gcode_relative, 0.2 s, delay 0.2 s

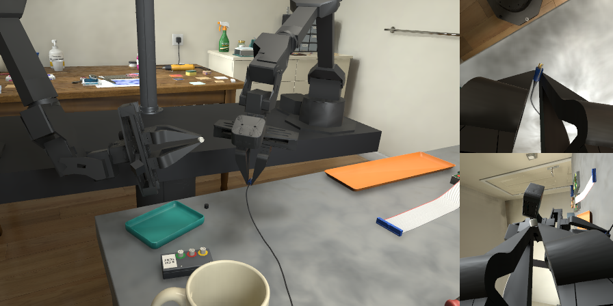R 388 -42 145, 34 91 23, 16 18 -97, 7. L 365 77 45, -1 -6 -100, 61 79 -5, 7. Camera 900 -210 337, -85 38 -37, 40 92 4

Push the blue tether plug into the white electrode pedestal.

T1 G91 G1 X0.0 Y0.0 Z0.0 A0.0 B0.0 C0.0 S0.0
T2 G91 G1 X13.1 Y-12.4 Z20.5 A-5.1 B1.0 C5.2 S0.0
